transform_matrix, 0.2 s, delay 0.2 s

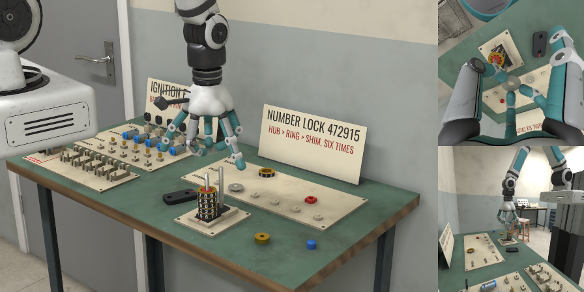R 484 46 136, 1 0 -100, 95 31 1, 30, tips 0 -23 133, 94 -30 143, 14 19 132, -13 18 132, -98 -32 141. Base. Camera -225 -894 593, 58 74 -35, 78 -62 -1
matrix: -0.307 0.952 0.007 0.484 0.952 0.306 0.004 0.046 0.001 0.007 -1.000 0.136; gripper: 0.030; thumb: 0.000 -0.023 0.133; index: 0.094 -0.030 0.143; middle: 0.014 0.019 0.132; ring: -0.013 0.018 0.132; little: -0.098 -0.032 0.141
base: 0.000 0.000 0.000

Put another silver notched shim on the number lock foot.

matrix: -0.179 0.984 0.004 0.454 0.984 0.179 -0.002 0.017 -0.003 0.003 -1.000 0.138; gripper: 0.015; thumb: 0.000 -0.020 0.131; middle: 0.012 0.017 0.131; ring: -0.012 0.017 0.131; little: -0.102 -0.033 0.138
